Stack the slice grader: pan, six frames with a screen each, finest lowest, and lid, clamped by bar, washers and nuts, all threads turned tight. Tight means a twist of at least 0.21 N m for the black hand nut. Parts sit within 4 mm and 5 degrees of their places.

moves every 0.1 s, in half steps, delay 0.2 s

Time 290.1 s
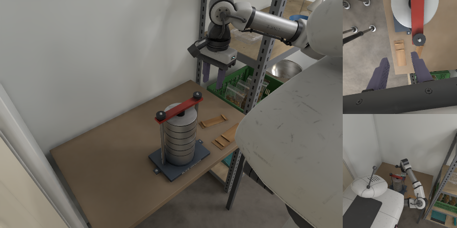C544 R534618404500600501429499570047e616590392

R534492475
R519496485
R508498493
hold
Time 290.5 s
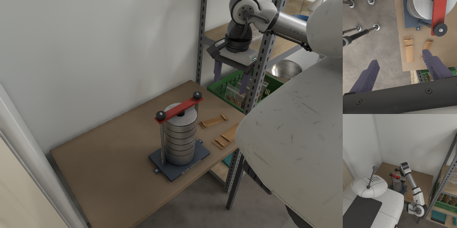C544 R544615397500600500429500570082e625593383

hold
hold
hold
hold
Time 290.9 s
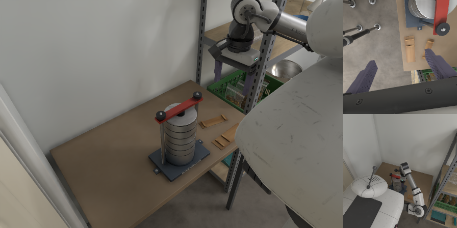C544 R544615397500600500429500570090e626593382

hold
hold
hold
hold
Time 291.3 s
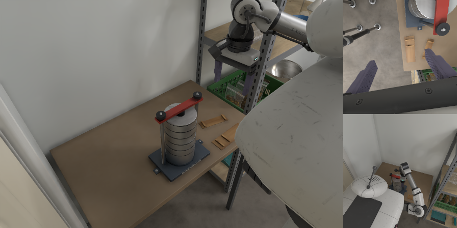C544 R544615397500600500429500570090e626593382

done
